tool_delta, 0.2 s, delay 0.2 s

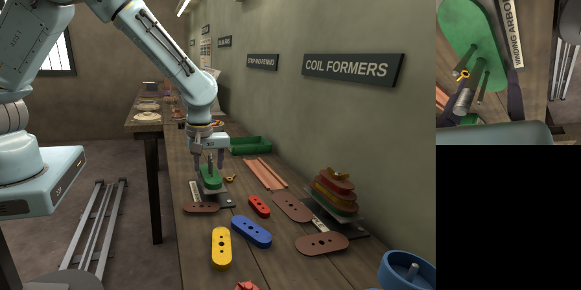R -42 275 558, 0 100 0, -97 0 -24, 52. Camera 1165, 1 36 93, 100 -3 0

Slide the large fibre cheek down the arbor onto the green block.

R515475425501500499512
